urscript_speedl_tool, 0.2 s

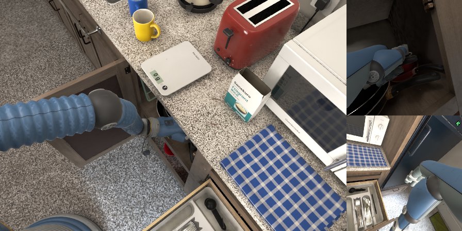R -3 537 -146, 0 100 0, 99 0 -15, 154, tips 26 -17 196, 37 167 199, 7 168 200, -22 168 194. L 128 1185 441, 52 85 -8, -82 47 -33, 0, tips 93 -158 125, 40 -86 128, 9 -87 133, -22 -81 126. Camera 1237, 2 90 44, 100 -3 0

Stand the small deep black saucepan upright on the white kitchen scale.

speedl(in_tool([0.000, 0.000, 0.000, 0.00, 0.00, 0.00]), a=5) # right
rq_move(0) # right
set_thumb([0.000, 0.000, 0.000]) # right
set_index([0.000, 0.000, 0.000]) # right
set_middle([0.000, 0.000, 0.000]) # right
set_ring([0.000, 0.000, 0.000]) # right
speedl(in_tool([0.000, 0.000, 0.000, 0.00, 0.00, 0.00]), a=5) # left
rq_move(254) # left
set_thumb([-0.005, -0.002, -0.002]) # left
set_index([0.000, 0.006, -0.003]) # left
set_middle([0.000, 0.006, -0.005]) # left
set_ring([0.000, 0.003, -0.006]) # left
